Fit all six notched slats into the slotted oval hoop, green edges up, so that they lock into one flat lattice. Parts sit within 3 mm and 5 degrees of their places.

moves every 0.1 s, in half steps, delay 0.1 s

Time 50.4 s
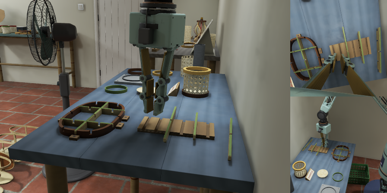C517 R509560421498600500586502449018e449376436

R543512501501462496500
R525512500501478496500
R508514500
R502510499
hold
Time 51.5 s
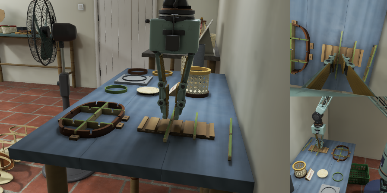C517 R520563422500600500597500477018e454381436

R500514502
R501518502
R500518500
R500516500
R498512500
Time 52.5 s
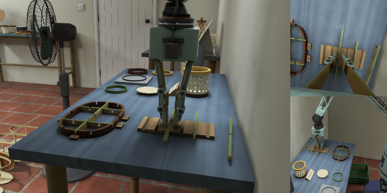C517 R520568422500600500597500477018e457384436

R500500500500500500500
hold
hold
hold
hold
hold
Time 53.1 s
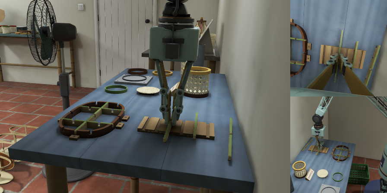C517 R520568422500600500597500477005e457384436

R500488500
R498476501
R480464505
R456464511
R419470518
R390482525
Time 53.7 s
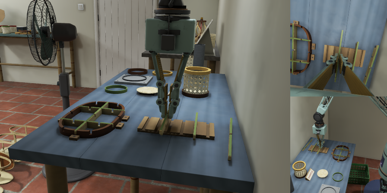C517 R516562423500600500597500477005e452379437

R373494527
R371498529
R369500528
R370500531
R370502531
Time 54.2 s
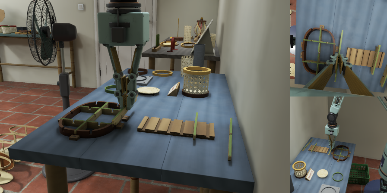C517 R482560431502600499597498477005e437364441

R377506528
R395512523
R421518517
R459522508
R485522502
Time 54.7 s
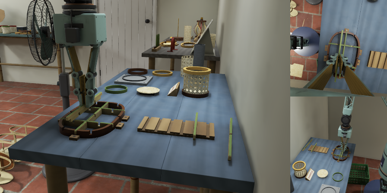C517 R457562437502600500597498477005e434361442

R498520500
R500516500
R500508500
hold
hold
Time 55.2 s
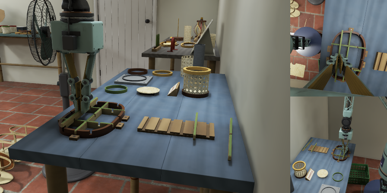C517 R455566437500600500597500477005e438365441

R500502500
R500504500
R502506500
R501508502
R500510502
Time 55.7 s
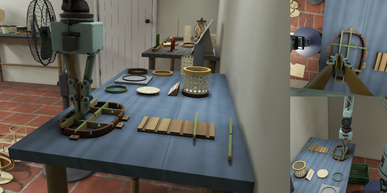C517 R455567437500600500597500477005e439365441

R500512500
R500512500
R500512500
hold
hold
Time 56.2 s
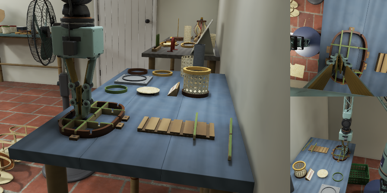C517 R455570437500600500597500477005e441368440

R500502500500500500512
hold
hold
hold
hold
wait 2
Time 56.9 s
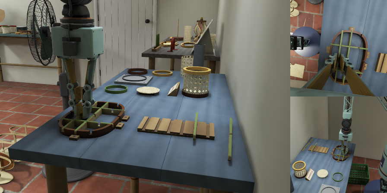C517 R455570437500600500597500477018e442368440

hold
R500496500
R500484500
R505470497
R521458491499500498500
R546458483499502496500
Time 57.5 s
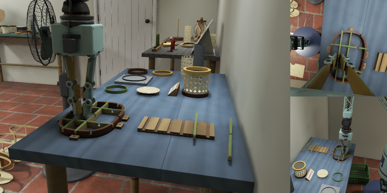C517 R455567437500600500597500477018e439365441

R582468470498502491500
R612482459499502489500
R627494454497502487500
R627498454495504486500
R628502452496504484500
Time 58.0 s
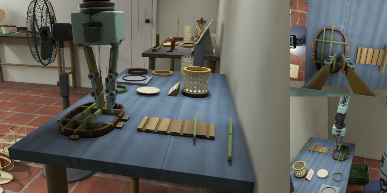C517 R480560428507600498597493475018e437364438

R630500451496504484500
R631502449494504482500
R630500453494504482500
R628502452494504482500
R630500451494504482500
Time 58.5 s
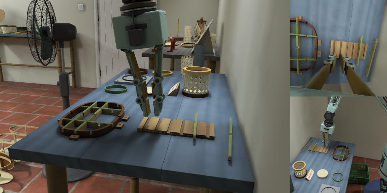C517 R512560416517598495594482472018e446373433

R630502453492504482500
R626502452492504482500
R619506454494502482500
R604510458494502482500
R572514471
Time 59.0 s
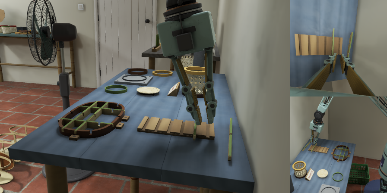C517 R541560405526596491591472470018e454382430

R539518485497502489500
R517516492
R505514497
hold
hold
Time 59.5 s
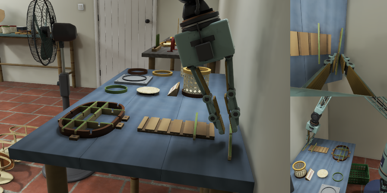C517 R551564401532594489589466470018e458388428

hold
R502508499
R507518498
R509526498
R509524498
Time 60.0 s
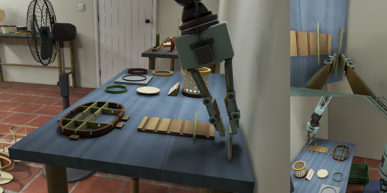C517 R552566400532594489589466470018e460391428

R507518498
R502512499
R500506500
hold
hold
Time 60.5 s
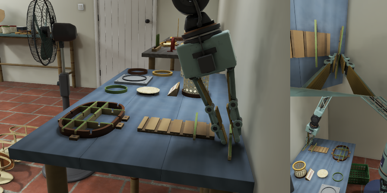C517 R553570400533594489589466470018e462393427

R500500500500498500482
hold
hold
hold
hold
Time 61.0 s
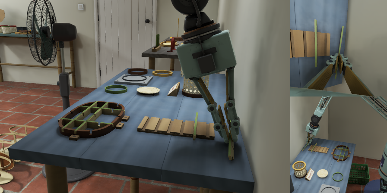C517 R553569400533594489589465471005e461393427

hold
hold
hold
hold
R500486500
R498470501
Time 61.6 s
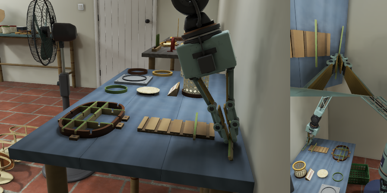C517 R553570400533594489589466471005e462393427

R482456506501500504500
R462456513500500506500
R430466523502498509500
R402478535503496511500
R391492540504496516500
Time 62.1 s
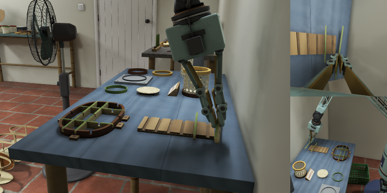C517 R543560404530595490590468471005e455384429

R384498540506498518500
R384502540505498520500
R384502540508496518500
R384502542505496520500
R384502540505496520500
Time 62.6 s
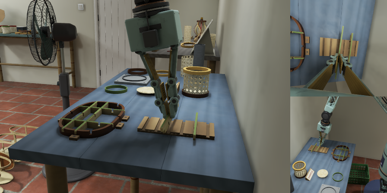C517 R514559414519598494594480473005e445373433

R384502542505496520500
R384500540506496518500
R386502541506496518500
R391506540506496518500
R407514534504498517500
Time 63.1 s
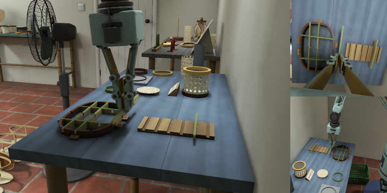C517 R482560426506600498597493476005e437365437

R430520523503498513500
R462522513
R484524504502500507500
R498520501
R500516500
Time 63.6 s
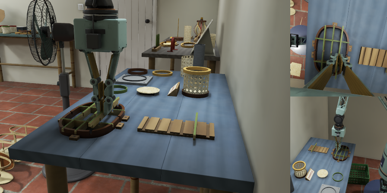C517 R472565429500600500597500477005e439366438

R500508500
R500504500
hold
hold
R500502500
R500504500
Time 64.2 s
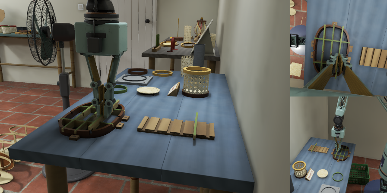C517 R472566429500600500597500477005e441368437

R500506498
R500510498
R500512500
R500512500
R500512500
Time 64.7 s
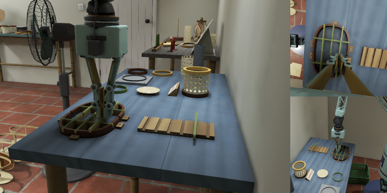C517 R472568429499600500597501477005e443370436

hold
R500504500
R500500500
hold
hold
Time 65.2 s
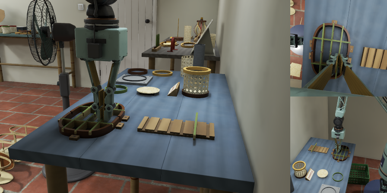C517 R472570429500600500597500477005e444371436

hold
hold
hold
R500500500500500500512
hold
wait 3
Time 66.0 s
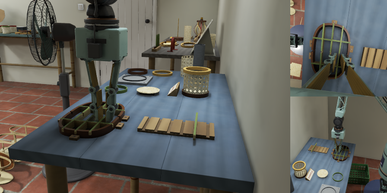C517 R472570429500600500597500477018e444371436

hold
R500494500
R500480500
R506464500
R523454498496500501500
R550456496491500502500
R582468494484500504500
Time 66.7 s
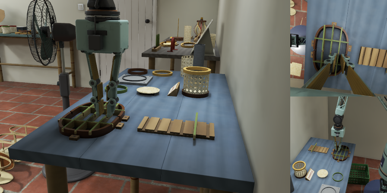C517 R474563429500600499597500477018e439366438

R605484492480500505500
R618496489476500506500
R620500490476500504500
R622502490474498504500
R620502490475498502500
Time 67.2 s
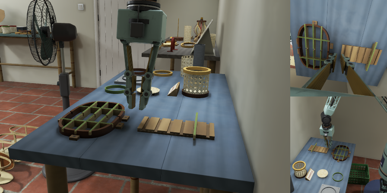C517 R499559427494599484597502477018e447372448

R620502490473500501500
R616502489475500500500
R610506491477498500500
R591510492480498499500
R561514495484498498500
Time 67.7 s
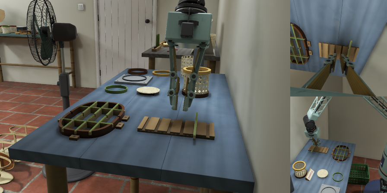C517 R529559424489593466597502476018e463388456

R534514496
R513512499495498497500
R504510501
hold
hold
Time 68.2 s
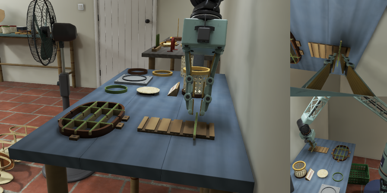C517 R537561423489591459597501476018e469396460

hold
R500508498
R500514498
R500520498
R500520500
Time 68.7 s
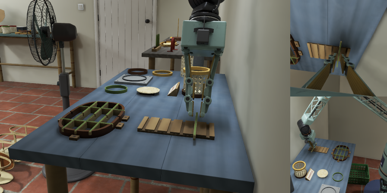C517 R537563423490591459597500477018e469397460

R500516500
R500510500
hold
hold
R500500500500498500482
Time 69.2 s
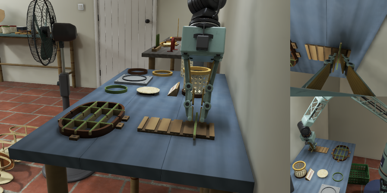C517 R537566423490591459597500477018e471399460

hold
hold
hold
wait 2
R500488500
R498476500500502500500
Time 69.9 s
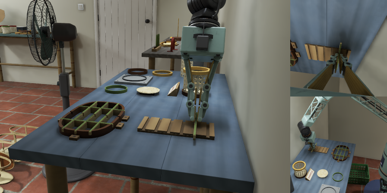C517 R537566423490591459597500478005e470398460

R485464502500510500500
R468464504500522500500
R440472509500540500500
R418484512501554502500
R406492513501562504500
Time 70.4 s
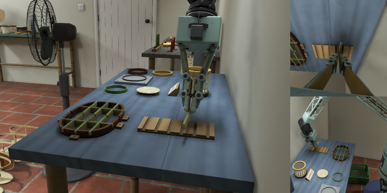C517 R531559424486591460593499463005e466393459

R401498514501566504500
R401500516501566504500
R399502515503568505500
R401500514503566503500
R401502514503566503500
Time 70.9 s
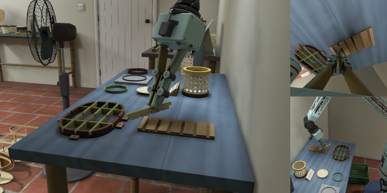C517 R506558428467591473560498420005e462388455

R401500516503566503500
R403500516503568503500
R403502514503566503500
R408504513503562503500
R421510511503552503500
